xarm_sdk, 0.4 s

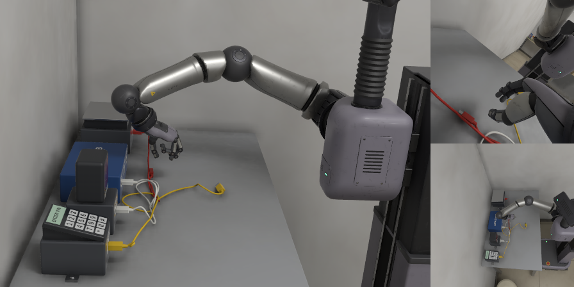R 498 -175 75, 2 -30 -95, -100 -6 0, 25, tips 13 21 105, 20 58 106, 5 58 106, -8 34 55. Base. Camera 495 1254 649, -8 -93 -35, -100 6 6
arm.set_servo_cartesian([498.4, -175.1, 75.0, 180.0, -17.3, -86.7])
arm.set_gripper_position(259)
arm.move_thumb(12.6, 20.6, 104.7)
arm.move_index(20.2, 57.7, 105.8)
arm.move_middle(5.2, 58.0, 105.9)
arm.move_ring(-8.2, 33.8, 55.4)
base.move(0.0, 0.0, 0.0)

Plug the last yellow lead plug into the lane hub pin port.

arm.set_servo_cartesian([520.9, -184.5, 68.0, 179.5, -14.8, -84.1])
arm.set_gripper_position(260)
arm.move_thumb(12.7, 20.6, 104.6)
arm.move_index(20.1, 57.7, 105.8)
arm.move_middle(5.2, 57.9, 106.0)
arm.move_ring(-8.2, 33.8, 54.7)
base.move(0.1, 0.0, 0.0)
